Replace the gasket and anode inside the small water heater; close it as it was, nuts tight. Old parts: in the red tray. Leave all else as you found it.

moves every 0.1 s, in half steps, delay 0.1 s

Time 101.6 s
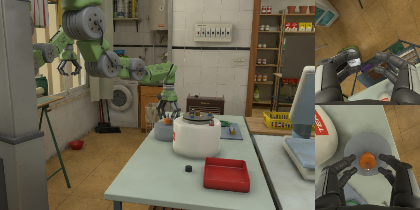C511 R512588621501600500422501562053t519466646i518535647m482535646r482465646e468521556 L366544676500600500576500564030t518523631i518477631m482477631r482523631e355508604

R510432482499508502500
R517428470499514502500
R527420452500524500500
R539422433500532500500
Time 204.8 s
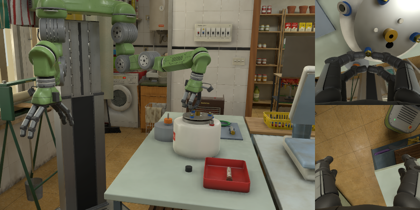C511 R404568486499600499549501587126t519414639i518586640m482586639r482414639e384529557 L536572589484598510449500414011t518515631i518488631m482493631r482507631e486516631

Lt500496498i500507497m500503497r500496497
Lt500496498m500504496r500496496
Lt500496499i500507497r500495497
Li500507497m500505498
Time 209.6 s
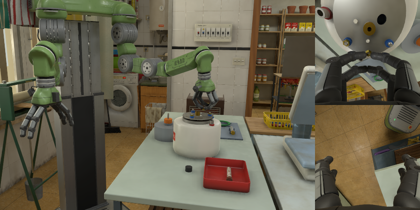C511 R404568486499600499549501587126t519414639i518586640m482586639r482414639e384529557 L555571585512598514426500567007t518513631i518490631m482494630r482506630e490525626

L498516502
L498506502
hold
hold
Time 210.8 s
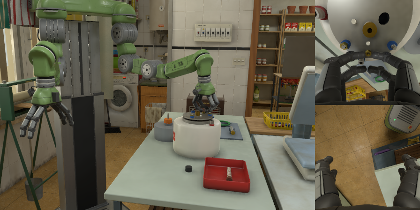C511 R404568486499600499549501587126t519414639i518586640m482586639r482414639e384529557 L556574585513598514426500568018t519518631i518485631m482486630r482513630e490528626

hold
hold
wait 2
L498498502
L498480502500502500500
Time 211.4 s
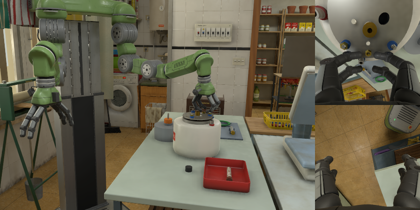C511 R404568486499600499549501587126t519414639i518586640m482586639r482414639e384529557 L556574585513598514426500568023t519520631i518481631m482481630r482519631e490528626

L498460502500508500500
L498462498500532500500
Re502502498 L496478496500560500500e489488509
Re502504498 L495490494500584500500e484496516
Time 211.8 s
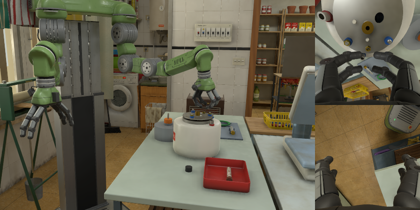C511 R404568486499600499549501587126t519414639i518586640m482586639r482414639e384529557 L556568584515598511439500579023t519520631i518481631m482481630r482519631e488525627

L495496494500598500500
L497498492500606500500
L497496492498608500500
L499496494498608500500
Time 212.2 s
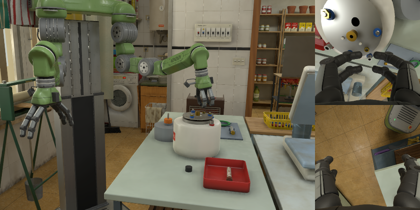C511 R403568486499600499549501587126t519414639i518586640m482586639r482414639e384530557 L555567582519598498507500600023t519520631i518481631m482481630r482519631e485525631

L499498494500608498500
L497498492500610498500
L497496492500610500500
L499496492500608500500
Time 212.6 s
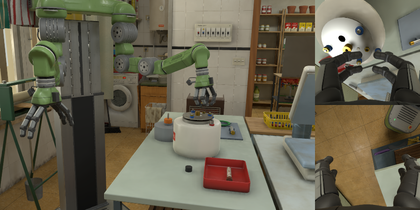C511 R404568486499600499549501587126t519414639i518586640m482586639r482414639e384530557 L555567580512598485577500564023t519520631i518481631m482481630r482519631e487523633

L499496492500608500500
L499496490498608500500
L499496490498610498500
L499498490500610498500e536474476
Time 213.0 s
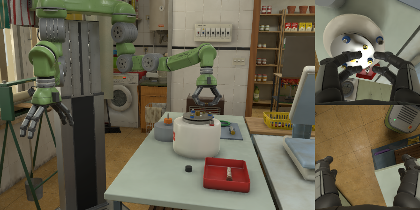C511 R404568486499600499549501587126t519414639i518586640m482586639r482414639e384530557 L554566578499598481600501499023t519520631i518481631m482481630r482519631e492518632

Re500496498 L499496490500610498500e539482470
L497496488500608500500e539484468
L497496488498610500500e535480464
L497496488498610498500e528478463
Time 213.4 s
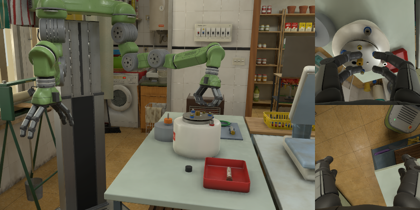C511 R404568486499600499549501587126t519414639i518586640m482586639r482414639e384530557 L554566575484598489561501421023t519520631i518481631m482481630r482519631e501512625

Re502498496 L497494488498608498500e522478464
Re502496498 L495496490500600498500e516482464
Re502496498 L495498492500590498500e511486469
Re502496498 L497504494500568498500e506492477
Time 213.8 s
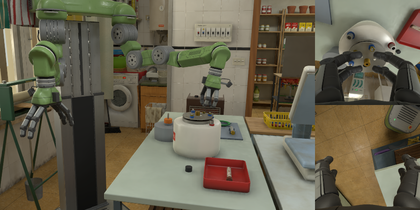C511 R404568486499600499549501587126t519414639i518586640m482586639r482414639e384529557 L553566572481598502489500401023t519520631i518481631m482481630r482519631e504508618

L498514496500542500500
L498514500500520500500
hold
hold
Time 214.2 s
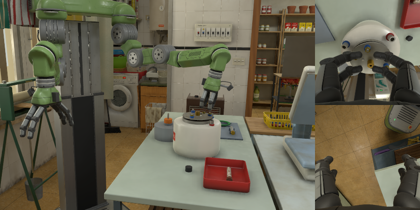C511 R404568486499600499549501587126t519414639i518586640m482586639r482414639e384529557 L553568572482598507462500407023t519520631i518481631m482481630r482519631e504508616

L496498502498500500500
hold
Lt499498500i500501500m500501501r500499500
L496506502500494498500t499498499i500503498m500502499r500497499
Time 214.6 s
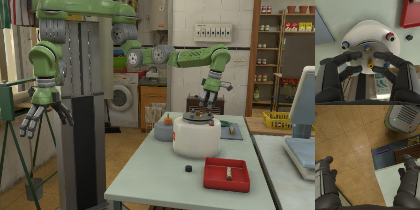C511 R404568486499600499549501587126t519414639i518586640m482586639r482414639e384529557 L553568572482598507462499407023t519520631i518481631m482481630r482519631e504508616

L494518503500488498500t500499500i500501499m500501500r500499500
L494522505
L498520504500496500500i500499501
L498512502
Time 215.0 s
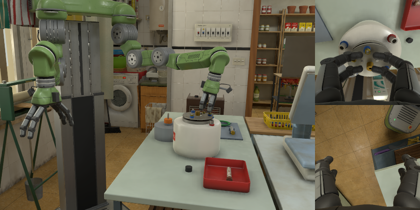C511 R404568486499600499549501587126t519414639i518586640m482586639r482414639e384529557 L553572572482598506467500406020t519518630i518482630m482482630r482518630e503512617

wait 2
L498498502
Lt500498500i500502500m500501500r500499500
Lt500495500i500505500m500504500r500495500
Li500505500
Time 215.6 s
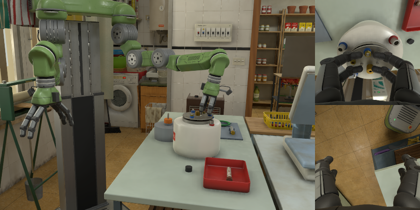C511 R404568486499600499549501587126t519414639i518586640m482586639r482414639e384529557 L553573572482598506468500405019t519517631i518482631m482483630r482517630e503512617

Lt500496500i500505500m500504500r500495500
Lt500497500i500505500m500504500r500495500
Lt500502500i500505500m500504500r500495500
Li500500499m500504501r500495501
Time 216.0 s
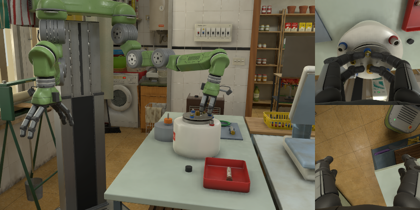C511 R404568486499600499549501587126t519414639i518586640m482586639r482414639e384529557 L553573572482598506468500405009t519513631i518488631m482487630r482511630e503512617

Li500500499m500504500r500495500
Lm500505500r500495500
Lm500505500
Lt500498500i500501500m500501500r500499500
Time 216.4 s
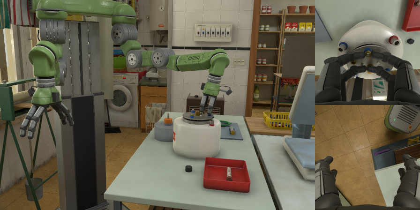C511 R404568486499600499549501587126t519414639i518586640m482586639r482414639e384529557 L553573572482598506468500405012t519515631i518488631m482491631r482506631e503512617

Lt500496498i500504498m500503497r500496497
Lt500495498i500507497m500505496r500494496
Lr500494496
L498498502500498500500t500497499
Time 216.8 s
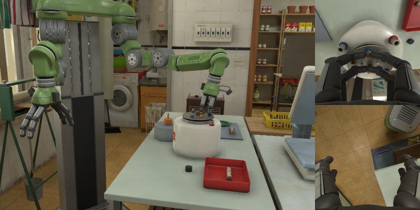C511 R404568486499600499549501587126t519414639i518586640m482586639r482414639e384529557 L553573572482598506468500405008t519513630i518489630m482493630r482505630e503512617

L498500500500482500500
L496500496500458500500
L497500492500428500500t500497499
L499500490500404500500
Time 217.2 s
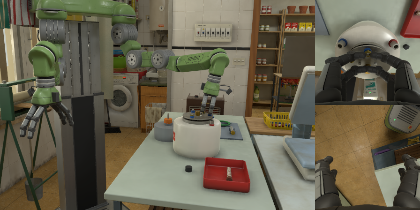C511 R403568486499600499549501587126t519414639i518586640m482586639r482414639e384529557 L552573570481598500497500400008t519512630i518489630m482493630r482505630e503516618

L503500488500392500500
L505500489500388502500
L507500491498386502500
L509500493498386500500
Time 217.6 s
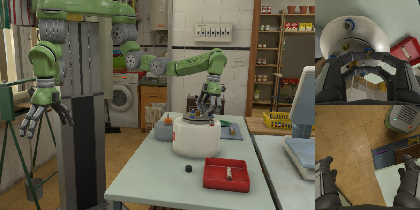C511 R403568486499600499549501587126t519414639i518586640m482586639r482414639e384529557 L553573567485598488563500422008t519513630i518489630m482493630r482505630e502523620

L512502497500386500500
L512502499500386500500
L514502503500386500500
L513502507498388502500
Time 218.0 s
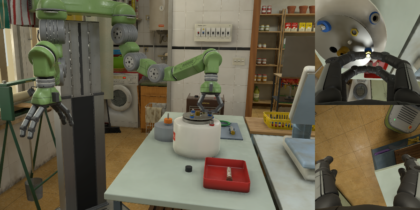C511 R403568486499600499549501587126t519414639i518586640m482586639r482414639e384529557 L557572565500598481600499495008t519513630i518489630m482493630r482505630e498532623

L513502509498388502500
L511502511500388500500
L509502513500388500500
L508502515500386500500
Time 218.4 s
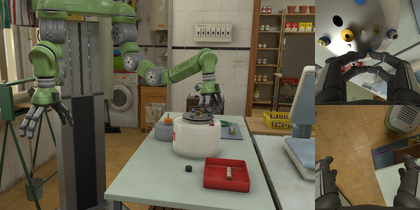C511 R403568486499600499549501587126t519414639i518586640m482586639r482414639e384529557 L560572567515598487564500577008t519513630i518489630m482493630r482505630e495537622

L506502517500386500500
L502502520500388500500
L498502520500388500500
L496502519500388502500
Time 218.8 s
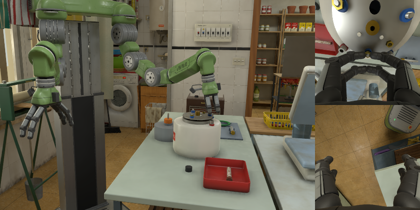C511 R403568486499600499549501587126t519414639i518586640m482586639r482414639e384529557 L561572571519598502486501599008t519512630i518488631m482493630r482505630e495536619

L494502519500388502500
L490502517502388500500
L488502515502386500500
L485502514500388500500
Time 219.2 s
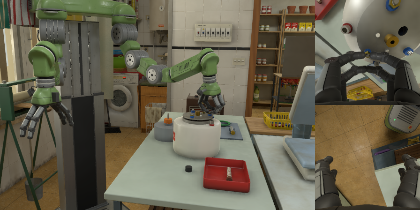C511 R403568486499600499549501587126t519414639i518586640m482586639r482414639e384529557 L560572573513598514424501565008t519512630i518488630m482493630r482505630e497533616

L485502512500402502500
L487502509500422502500
L491502507500452500500
hold
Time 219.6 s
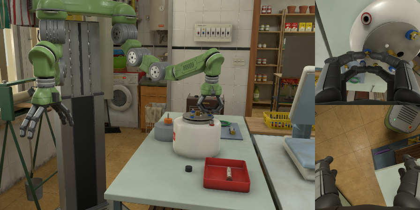C511 R404568486499600499549501587126t519414639i518586640m482586639r482414639e384529557 L557572574501598518400501502008t519512630i518488630m482493630r482505630e501529614

hold
L498498504500500500500
Li500508497m500506497r500494497
hold
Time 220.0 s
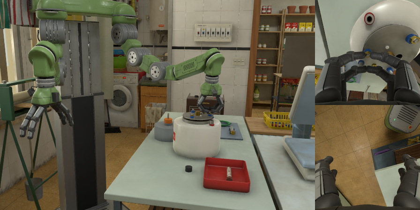C511 R403568486499600499549501587126t519414639i518586640m482586639r482414639e384529557 L557572574501598518400501500008t519512630i518488630m482493630r482505630e501529614

hold
L498498504500500500500
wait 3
Lm500505497r500495497
Lt500498499i500504497m500502498r500498498
Lt500499500i500501500m500499500r500501500
Lt500501500i500499500m500498500r500502500
Lt500502500i500498500m500497500r500503500
Lt500503500i500497500m500497500r500503500
Lt500504500i500496500m500497500r500503500
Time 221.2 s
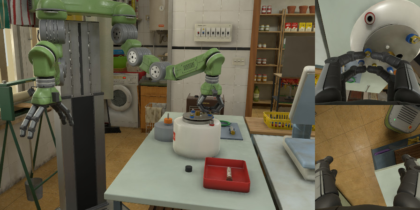C511 R403568486499600499549501587126t519414639i518586640m482586639r482414639e384529557 L557572574501598518400501500011t519514630i518487631m482490630r482508630e501529614

Lt500506500i500494500m500492500r500510500
Lt500503500r500510500
Li500497500m500494501
L496496502
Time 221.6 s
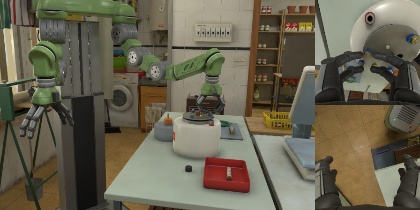C511 R404568486499600499549501587126t519414639i518586640m482586639r482414639e384529557 L557572574501598518400501500021t519519630i518482631m482483630r482517630e501529614

L498498502500512500500m500499501
L500502504502534502500
L502502504502560502500
L506500501500586500500
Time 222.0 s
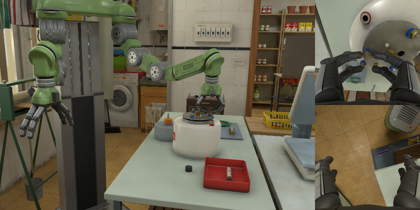C511 R404568486499600499549501587126t519414639i518586640m482586639r482414639e384529557 L558573574504598518403500524021t519518630i518482631m482482631r482518630e500530614

L510500497500602498500
L510500495500608498500
L507498491500610500500
L505498489500610500500
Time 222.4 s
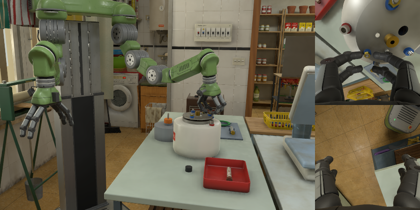C511 R403568486499600499549501587126t519414639i518586640m482586639r482414639e384529557 L561573572516598510448500585021t519518630i518482631m482482631r482518630e496535617

L505498489500610500500
L501498488500610500500
L497498488500610498500
L495498488500610498500
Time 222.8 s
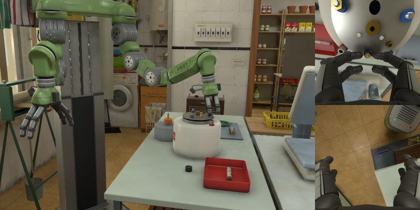C511 R404568486499600499549501587126t519414639i518586640m482586639r482414639e384529557 L561573569518598495527500596021t519518630i518482631m482482631r482518630e495537620

L491500491500610500500
L489498491500610500500
L487498493500610500500
L486498497500610500500
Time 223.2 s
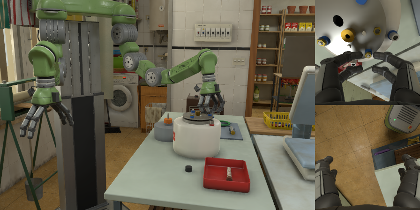C511 R403568486499600499549501587126t519414639i518586640m482586639r482414639e384529557 L559573566509598483588500547021t519518630i518482631m482482631r482518630e496536623

L486498499500610500500
L484498502500610498500
L484498504500610498500
L483500508500610500500
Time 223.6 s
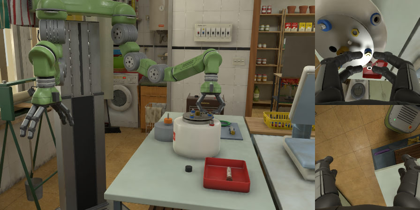C511 R404568486499600499549501587126t519414639i518586640m482586639r482414639e384529557 L555573566494598482595500468020t519518630i518482631m482482631r482518630e499531623

L487498509500610500500
L489498513500610500500
L489496513500612500500
L491498515500610498500
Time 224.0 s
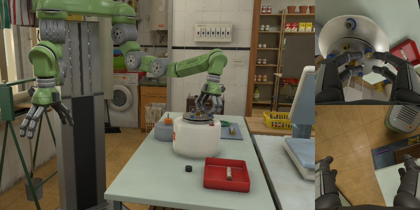C511 R404568486499600499549501587126t519414639i518586640m482586639r482414639e384529557 L553573568483598492542500409020t519518630i518482631m482482631r482518630e503522620

L496498517500610498500
L498498518500610500500
L500498516500602500500
L501498512500586500500
